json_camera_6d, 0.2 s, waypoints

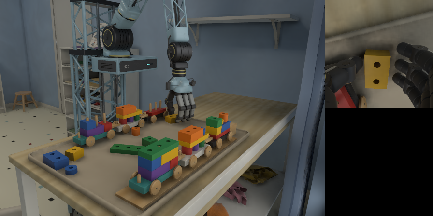R 67 31 1121, -2 97 25, 58 22 -79, 54, tips 0 -40 176, 30 38 178, 0 38 178, -30 38 178. Base. Camera 357, 2 -97 -26
{"arm": {"position": [0.067, 0.031, 1.121], "rotation": [0.816, -0.130, 0.564, 0.578, 0.216, -0.787], "gripper": 0.054, "thumb": [0.000, -0.040, 0.176], "index": [0.030, 0.038, 0.178], "middle": [0.000, 0.038, 0.178], "ring": [-0.030, 0.038, 0.178]}, "base": [0.000, 0.000, 0.000]}

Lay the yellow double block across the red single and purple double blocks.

{"arm": {"position": [0.067, 0.031, 1.121], "rotation": [0.816, -0.130, 0.564, 0.578, 0.216, -0.787], "gripper": 0.036, "thumb": [0.000, -0.031, 0.176], "index": [0.030, 0.037, 0.178], "middle": [0.000, 0.027, 0.178], "ring": [-0.030, 0.037, 0.178]}, "base": [0.000, 0.000, 0.000]}
